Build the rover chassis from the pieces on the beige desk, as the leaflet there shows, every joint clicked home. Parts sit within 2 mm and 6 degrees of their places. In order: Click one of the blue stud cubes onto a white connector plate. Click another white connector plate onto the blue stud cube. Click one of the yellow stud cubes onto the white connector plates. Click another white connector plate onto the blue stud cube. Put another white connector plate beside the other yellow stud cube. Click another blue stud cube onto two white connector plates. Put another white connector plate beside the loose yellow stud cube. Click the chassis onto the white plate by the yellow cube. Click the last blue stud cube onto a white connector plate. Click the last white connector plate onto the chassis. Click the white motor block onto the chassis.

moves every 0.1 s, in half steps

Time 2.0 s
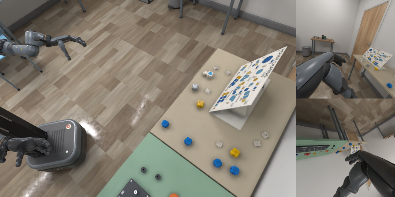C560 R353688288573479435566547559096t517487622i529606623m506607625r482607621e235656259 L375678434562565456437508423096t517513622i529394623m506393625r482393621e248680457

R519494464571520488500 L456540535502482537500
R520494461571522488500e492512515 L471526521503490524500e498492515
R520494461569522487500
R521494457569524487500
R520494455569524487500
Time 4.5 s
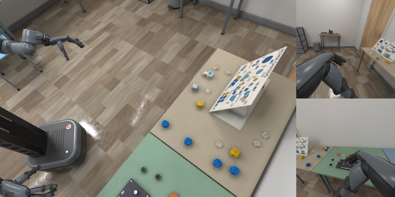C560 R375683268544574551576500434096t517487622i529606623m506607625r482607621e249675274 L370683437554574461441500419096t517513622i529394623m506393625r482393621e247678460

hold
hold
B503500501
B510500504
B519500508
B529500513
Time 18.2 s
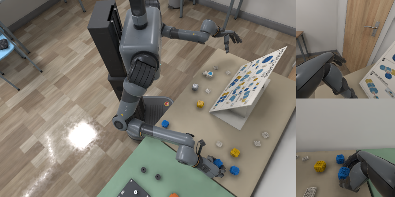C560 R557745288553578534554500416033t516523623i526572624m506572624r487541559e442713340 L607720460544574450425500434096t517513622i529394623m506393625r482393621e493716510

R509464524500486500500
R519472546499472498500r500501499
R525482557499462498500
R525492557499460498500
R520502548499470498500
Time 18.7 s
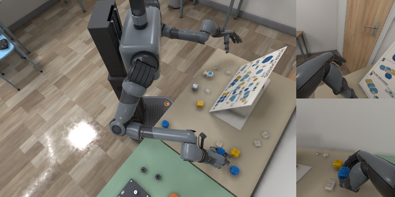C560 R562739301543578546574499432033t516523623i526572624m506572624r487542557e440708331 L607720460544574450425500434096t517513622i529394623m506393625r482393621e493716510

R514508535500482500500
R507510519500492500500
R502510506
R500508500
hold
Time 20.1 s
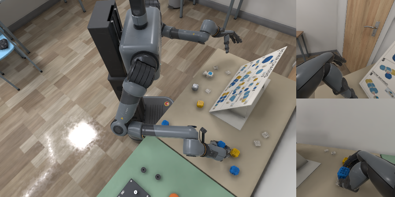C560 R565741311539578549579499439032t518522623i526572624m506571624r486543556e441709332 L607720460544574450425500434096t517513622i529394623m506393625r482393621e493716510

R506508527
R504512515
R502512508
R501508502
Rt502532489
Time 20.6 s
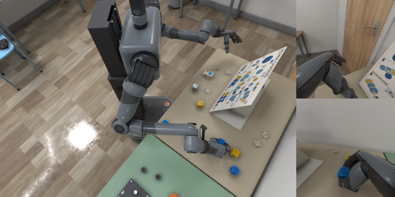C560 R565743314539578549579499439032t518522623i526572624m506571624r486543556e442711334 L607720460544574450425500434096t517513622i529394623m506393625r482393621e493716510

R500500500
hold
hold
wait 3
R500500500500498500500
R499500498499496498500
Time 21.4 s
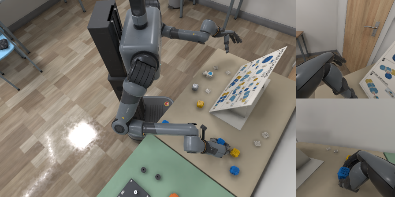C560 R565743314539578550579499439032t517522623i526571624m506571624r486543556e442710334 L607720460544574450425500434096t517513622i529394623m506393625r482393621e493716510

R499500498499496498500
R499502498
R500504500
R500504500
R500506500
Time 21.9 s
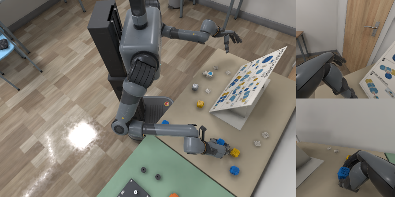C560 R565744314538578550580499441032t517522623i526571624m506571624r486543556e442710333 L607720460544574450425500434096t517513622i529394623m506393625r482393621e493716510

R500506500
R500506500
R500508500
R500512500
R500514500
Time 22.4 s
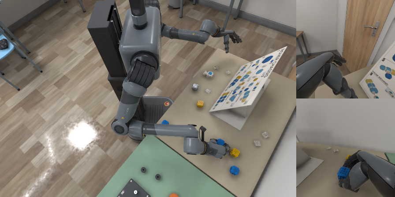C560 R565745313539577550580498441032t518522623i526571624m506571624r486543556e442710333 L607719460544574450425500434096t517513622i529394623m506393625r482393621e493716510

R500514500
R500514500
R500518500
R500520500
R501502498500500500500
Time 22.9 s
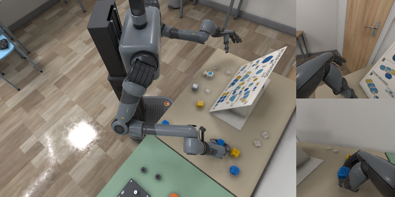C560 R565745313539577550580497441032t518522623i526571624m506571624r486543556e442710333 L607719460544574449425500434096t517513622i529394623m506393625r482393621e493715510

R502502499501500502500
hold
hold
hold
hold
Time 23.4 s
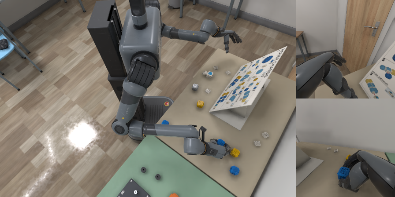C560 R566745313539577550580498441032t518522623i526571624m506571624r486543556e442710333 L607719460544574450425500434096t517513622i529394623m506393625r482393621e493716510

R499484502
R499462504498502501500
R499444504498520501500
R497440505500538500500
R498438507500550500500
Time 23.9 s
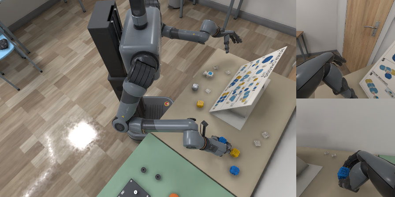C560 R565735314545578543571498429032t517522623i526571624m506571624r486543556e442713340 L607719460544574450425500434096t517513622i529394623m506393625r482393621e493716510

R498442507500554500500e522534577
R492446515500556500500e513518553
R484454525500558500500e502506531
R475472543499558498500e491500526
R468498555499554498500e485496519
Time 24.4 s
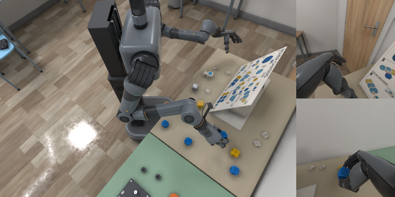C560 R562722318561578514525498403032t517522623i526571624m506571624r486543556e444718353 L607720460544574450425500434096t517513622i529394623m506393625r482393621e493715510

R474536547499548498500e481492499
R484570532500538500500e488492495
R492582517500524500500e493496506
R498576507502510499500
R501558502
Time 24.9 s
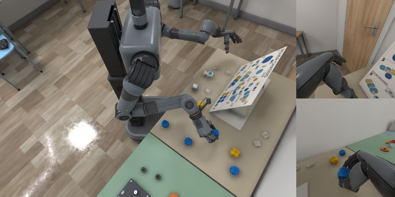C560 R558738325563577495495497400032t517522623i526571624m506571624r486543556e440716355 L608720460544574450425500434096t517513622i529394623m506393625r482393621e493716510

R500538500
R498520499
Rt502533489i499483496
R500500500
hold
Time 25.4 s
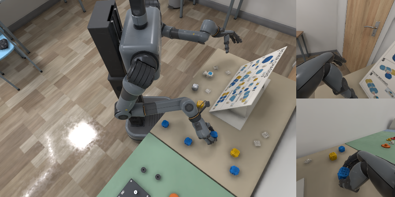C560 R558744325563577495495498400032t516522623i526571624m506571624r486543556e440716356 L607720460544574450425500434096t517513622i529394623m506393625r482393621e493716510

hold
R500502500
R500504500
R500506500
R500508500
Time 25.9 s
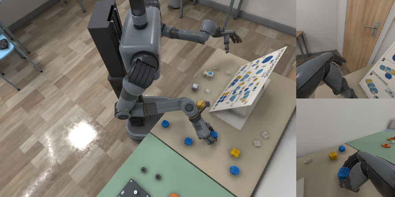C560 R558744325563577495495498400032t516522623i526571625m506571624r486543556e440716356 L607720460544574450425500434096t517513622i529394623m506393625r482393621e493716510

R500508500
R500506500
R500500500
hold
hold
Rt505533489
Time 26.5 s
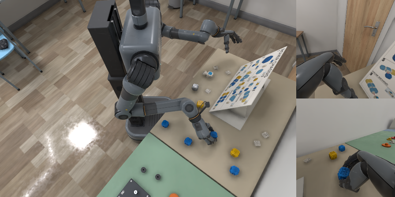C560 R558745325563577495495498400032t516522623i526571625m506571624r486543556e440716356 L607720460544574450425500434096t517513622i529394623m506393625r482393621e493716510

hold
hold
Rt503527492i499487497m500487496
Rt501510498i500495499m500495499
Rt500499500i500501500m500501500
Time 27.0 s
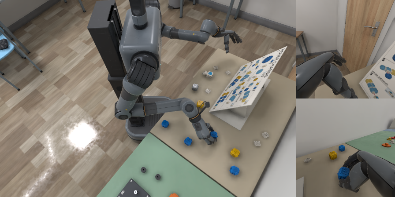C560 R558745325563577495495498400033t517522623i526572625m506572625r486543556e440716356 L607720460544574450425500434096t517513622i529394623m506393625r482393621e493716510

Rt500499500i500501500
Rt500499500i500502500m500502500
Rt500499500i500502500m500502500
Rt500495500i500505500m500505500r500500501
Rt500490500i501509500m500509500r500499505
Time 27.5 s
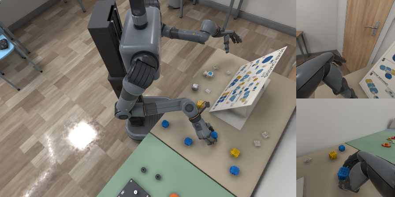C560 R558745325563577495495498400041t517518624i526575625m506575625r486543556e440716356 L607720460544574450425500434096t517513622i529394623m506393625r482393621e493716510

Rt500493500i501506500m500507500r500497506
Rm500503500r500498507
Rr500499505
Rr500500504
Rt500501500
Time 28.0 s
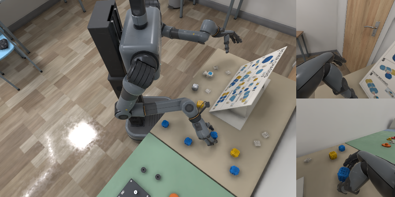C560 R558745325563577495495498400054t516511624i527581625m506582625r487540566e440716356 L607720460544574450425500434096t517513622i529394623m506393625r482393621e493716510

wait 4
R498500499
hold
hold
hold
R490488501e492494488
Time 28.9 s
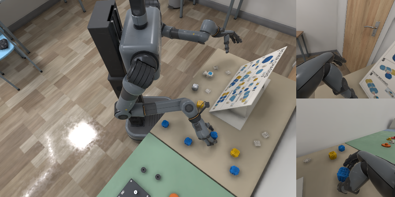C560 R558745325563577495495498400053t517512624i527581625m506582625r487540566e439716356 L607720460544574450425500434096t517513622i529394623m506393625r482393621e493716510

R482474501e485490485
R486460502e492494492
R498452501e507502496
R527458499501500502500e538518494
R553470495e566528490
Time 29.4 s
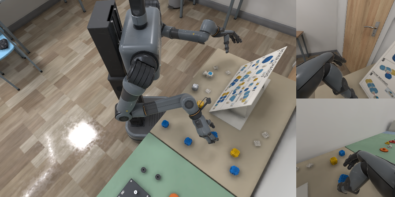C560 R559734325563578496495498400053t517512624i527581625m506582625r487540566e441716354 L607719460544574450425500434096t517513622i529394623m506393625r482393621e494716510

R562480493e571528488
R557486494e564520476
R541488497e547512476
R526492497e532508487
R514496498e515504496
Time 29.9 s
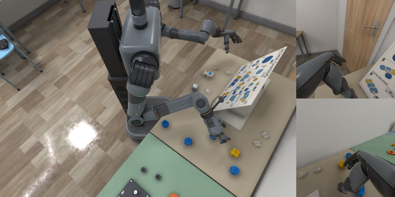C560 R570731324563578496495498400053t517512624i527581625m506582625r487540566e456721349 L607720460544574450425500434096t517513622i529394623m506393625r482393621e493716510

hold
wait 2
Rt500499500i500501500m500499500
Rt500494501i501507501m500489495
Rt500485500i501514501m500471480
Rt501480499i502520499m500466462
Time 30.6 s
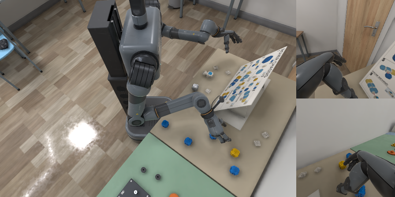C560 R571731324563578496495498400056t516505624i527589626m506567617r487540566e456721349 L607720460544574450425500434096t517513622i529394623m506393625r482393621e493715510

Rt500482497m500477459
Rt500489498i501509498m500491476
Rm500497491
Rm500500496
hold
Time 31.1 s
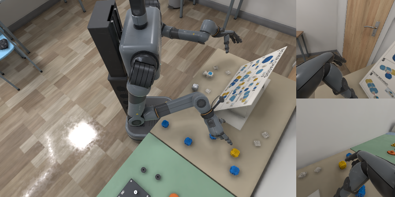C560 R571731324563578496495498400071t516487622i529606624m506543577r487540566e456721349 L607720460544574450425500434096t517513622i529394623m506393625r482393621e493715510

hold
Rm500500499
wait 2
R508482498499488504500t500511502i499495502
R515462496500474508500t500516501i499490501
R521446494500460515500t500516497i499489501
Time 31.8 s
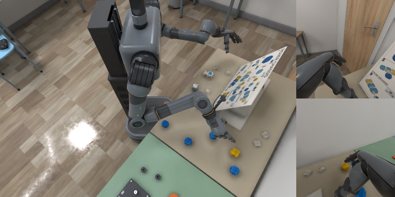C560 R573727324561580501505498400058t517497624i528600625m506544575r487540566e458721346 L607720460544574450425500434096t517513622i529394623m506393625r482393621e493715510

R525440493497450519500t500512492i499489498e533486433
R532440495493444521500t500512485i499489492e542480422
R540446495491442519500t500511488i499488487e552474421
R548456495491440519500i499489487
R554466493489440520500i499492492
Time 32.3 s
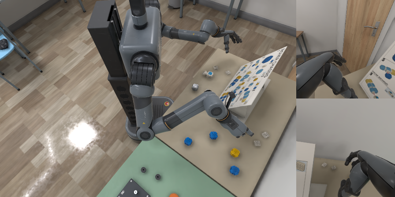C560 R583712323535591523559498420027t517517608i527577611m506544575r487540566e471715326 L607720460544574450425500434096t517513622i529394623m506393625r482393621e493716510

R560474493486440516500t501502499i500497496
R565482494485440515500i500502500
R567488496483440513500t500501500i500499500
R571494494482440509500
R576502495481442507500
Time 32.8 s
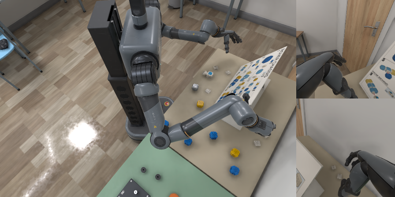C560 R601708322509597520594498466024t517518608i527575609m506544575r487540566e490703313 L607720460544574450425500434096t517513622i529394623m506393625r482393621e493716510

R582510496479442506500
R586528496478442504500
R586548496480446502500
R574570496483454499500
R556588499487464497500
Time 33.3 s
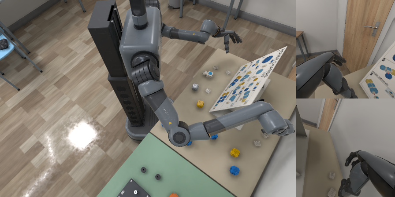C560 R622720321500600505599499515024t517518608i526574609m506544575r487540566e510693312 L608720460544574450425500434096t517513622i529394623m506393625r482393621e493716510

R539596499491476496500
R527592499495486497500
R517578501497492497500
R513562501498496499500
R506540500
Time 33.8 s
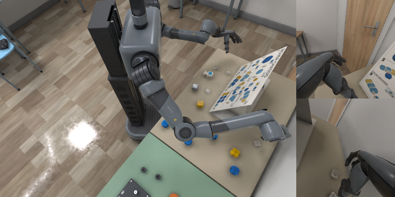C560 R628740320501600501597499526024t517518608i526574609m506544575r487540566e516695318 L608720460544574450425500434096t517513622i529394623m506393625r482393621e493716510

R504522501
hold
hold
hold
R500502500
hold
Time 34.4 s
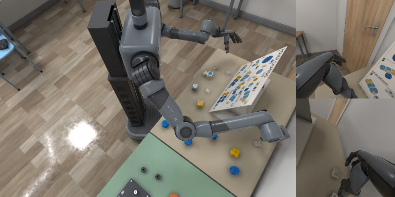C560 R629742320501600501597498526024t517518608i526574609m506544575r487540566e517695319 L607720460544574450425500434096t517513622i529394623m506393625r482393621e493716510

R500500500
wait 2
R500508506
R501520512
R502530514
R504534513499498498500
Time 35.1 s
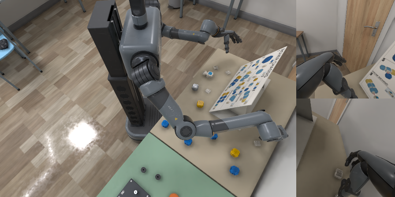C560 R629746322501600501597499525024t517518608i526574609m506544575r487540566e517696321 L607720460544574450425500434096t517513622i529394623m506393625r482393621e493716510

R503530510
R499522502
R498510501
hold
R500500500
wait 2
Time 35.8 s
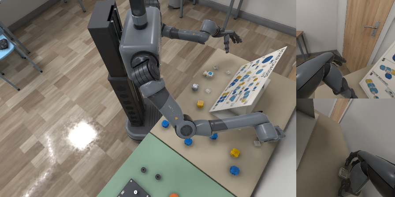C560 R629751323502600501596498526024t517518608i526574609m506544575r487540566e517698322 L607720460544574450425500434096t517513622i529394623m506393625r482393621e493716510

R500504500501502502500
R500508500
R501508502
R501506502
R500506500
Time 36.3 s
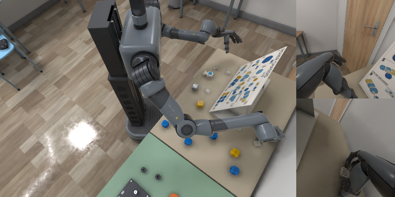C560 R629753324501600501597499525024t517518608i526574609m506544575r487540566e517698323 L607720460544574450425500434096t517513622i529394623m506393625r482393621e493716510

R499508498
R500500500
hold
hold
hold
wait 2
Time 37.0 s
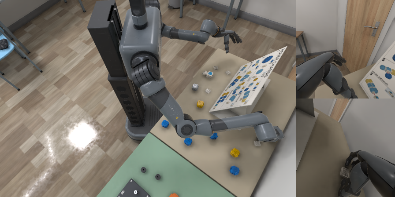C560 R629753324501600501597499525024t517518608i526574609m506544575r487540566e518698323 L607720460544574450425500434096t517513622i529394623m506393625r482393621e493716510

Rt500501500i500498500
Rt500505500i499495500
R499502498
Ri499495500
R500502500t500502500i499495500
Rt500502500i499495500
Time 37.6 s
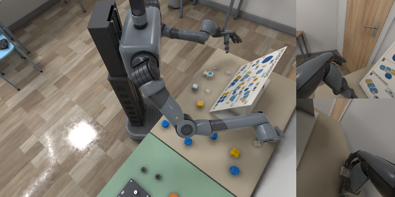C560 R629753323501600501597498525016t517523607i526567609m506544575r487540566e518698323 L607719460544574450425500434096t517513622i529394623m506393625r482393621e493716510

R500504500t500502500i499495500
Rt500503500i499495500
Rt500501500i500498499
Rt501504499i500496498m500500497r500500498
Rt501502499i500498498r500500497
Rm500500497r500500497
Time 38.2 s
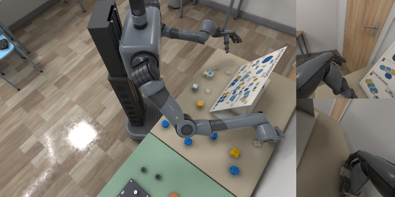C560 R629753324501600501597498525012t517526607i526564609m506544573r487540565e518698323 L607719460544574450425500434096t517513622i529394623m506393625r482393621e493716510

Rm500500497r500500497
Rm500500497r500501498
hold
R500500500
R500496500
R500490500
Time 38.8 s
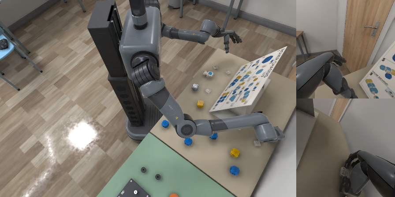C560 R629753324501600501597498525012t518526607i526564608m506544569r487541562e518698323 L607720460544574450425500434096t517513622i529394623m506393625r482393621e493716510

R490474493498502501500t500502500i500496500
R476458482500504500500
R454454463500508500500
R435456446500514500500t500503499i500495498
R422460439500518500500
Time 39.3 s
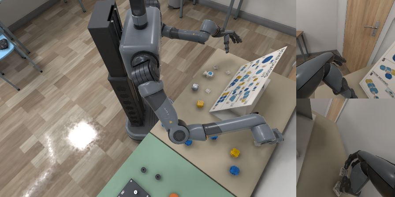C560 R620743316502600500598498519010t517526608i525563609m506544569r487541562e507698315 L608720460544574450425500434096t517513622i529394623m506393625r482393621e493716510

R417464440502520499500t500504498
R410472455502522499500t500505498i499494498m500500499r500500499
R404478471501524502500m500500498r500500498
R398484493501524502500
R397490512500524500500
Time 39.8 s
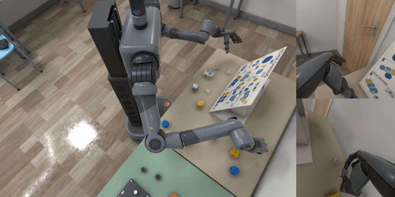C560 R595735306502600500600498498010t517527608i525563610m506544567r487541560e481699308 L608720460544574450425500434096t517513622i529394623m506393625r482393621e493716510

R398498529502524499500
R402504542502524501500
R409508546501520502500
R417510544501516502500t501503498i500495497m500500501
R431510536501512502500
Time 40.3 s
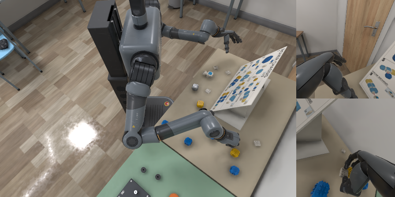C560 R569736315503600500598497478010t517527608i525563610m506544567r487541560e455703315 L607720460544574450425500434096t517513622i529394623m506393625r482393621e493716510

R446512528500508500500
R468516517r500500501
R488516508
R499512502501500502500
hold
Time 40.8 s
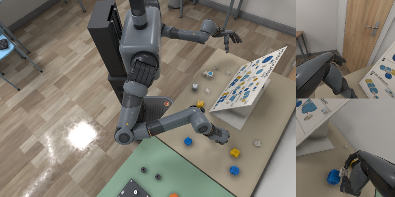C560 R561739319503600500597497475010t517527608i525563609m506544568r487541561e447704319 L607720460544574450425500434096t517513622i529394623m506393625r482393621e493716510

R502500499
hold
hold
R500500500
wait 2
R497496505502500499500
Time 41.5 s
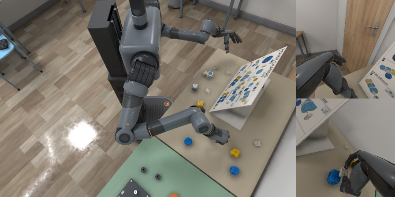C560 R562739319502600500597498475010t517527608i525563609m506544568r487541561e448704319 L607720460544574450425500434096t517513622i529394623m506393625r482393621e493716510

R495494512
R493494519504498499500
R491496521504498501500
R493504512504500501500
R497512505
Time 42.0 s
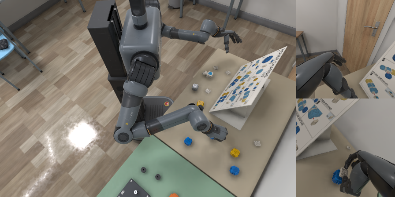C560 R560739323503600503597498475010t517527608i525563609m506544568r487541561e446704320 L607720460544574450425500434096t517513622i529394623m506393625r482393621e493716510

R499512502502498499500
hold
R500502500
hold
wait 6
R500502500
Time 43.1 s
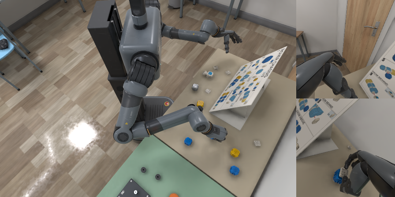C560 R560740324503600504597498476010t517527608i525563609m506544568r487541561e446704321 L607720460544574450425500434096t517513622i529394623m506393625r482393621e493716510

hold
R500504500
R500506500
R500508500
R500506500
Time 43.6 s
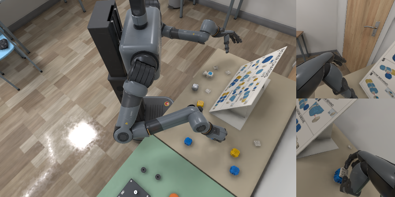C560 R560741324503600504597498476010t517527608i525563609m506544568r487541561e446704321 L607719460544574450425500434096t517513622i529394623m506393625r482393621e493716510

R498508501498500501500
R500510500
R500512500
R500512500
R498514499
